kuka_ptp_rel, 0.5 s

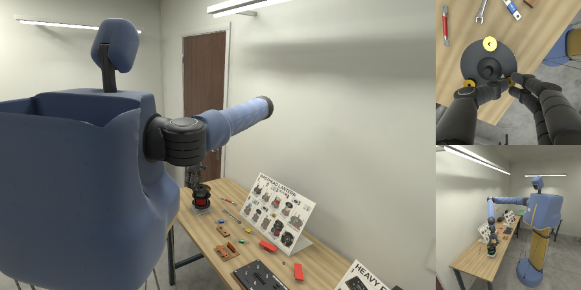R joints 96 24 -117 103 -65 2 5, 705 -64 1032, -4 2 -100, -95 30 4, 0, tips 0 -10 172, 15 14 177, -15 11 176. Torso joints 933. Base. Camera -627 -501 1780, 92 21 -32, 23 -97 3

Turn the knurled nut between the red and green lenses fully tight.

PTP_REL {A1 -3.58, A2 2.40, A3 4.79, A4 0.95, A5 -2.47, A6 -4.18, A7 39.11}
SET_thumb({thumb_x 0.0, thumb_y 1.2, thumb_z -1.0})
SET_index({index_x 0.0, index_y -1.1, index_z -0.7})
SET_middle({middle_x 0.0, middle_y -1.0, middle_z -0.5})
SET_torso({t1 3.5})
